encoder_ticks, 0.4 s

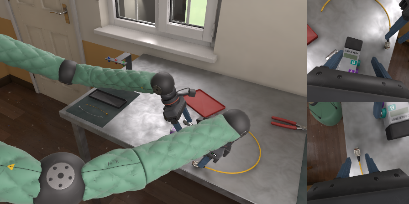R joints 68 11 -64 40 -103 97 -123, 994 -103 898, -29 18 -94, 54 84 0, 42. L joints 48 20 -48 81 -140 74 11, 968 50 918, 43 -24 -87, -50 -87 0, 85. Torso joints 792. Camera 732 -644 1578, 12 79 -60, 99 -15 0
2823,2177,1320,2498,872,3148,654,42,2600,2273,1506,2968,459,2890,2170,85,792

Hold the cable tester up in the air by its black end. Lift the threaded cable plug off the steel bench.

2810,2176,1315,2501,870,3134,654,42,2623,2244,1499,2861,485,2833,2094,85,792
